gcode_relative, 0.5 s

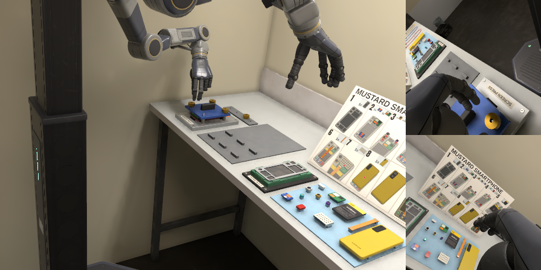R 354 -415 381, 0 0 -100, 100 0 0, 96, tips 15 -12 123, 21 106 124, 4 106 125, -13 107 122, -28 104 102. L 472 258 94, 0 0 -100, 34 94 0, 42, tips 16 -18 124, 24 -75 125, 6 -75 125, -9 -40 65, -22 -39 59. Base. Camera -397 -1120 679, 51 75 -42, 85 -51 10

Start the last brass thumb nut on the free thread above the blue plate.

T1 G91 G1 X0.3 Y-0.2 Z-0.1
T2 G91 G1 X92.7 Y-39.9 Z-0.2 A-0.1 B0.1 C52.8 S41.8
T2 M100 (ring) -1.0 -0.9 0.6
